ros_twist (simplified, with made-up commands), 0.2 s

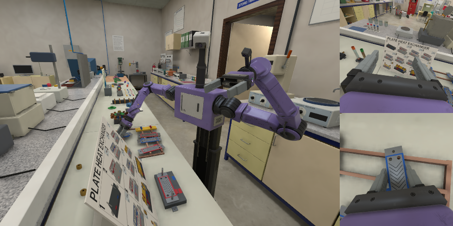R 489 -371 966, 60 -4 -80, -6 -100 0, 51. L 428 371 1411, 93 -18 -31, -20 -98 -4, 94. Base. Camera 887 649 1505, -62 -71 -33, -76 66 2

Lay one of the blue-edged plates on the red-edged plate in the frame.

right_twist: {linear: {x: 0.000, y: 0.000, z: 0.000}, angular: {x: 0.00, y: 0.00, z: 0.00}}
right_gripper: {position: 0.041}
left_twist: {linear: {x: 0.000, y: 0.000, z: 0.000}, angular: {x: 0.00, y: 0.00, z: 0.00}}
left_gripper: {position: 0.094}
cmd_vel: {linear: {x: 0.000, y: 0.000}, angular: {z: 0.00}}
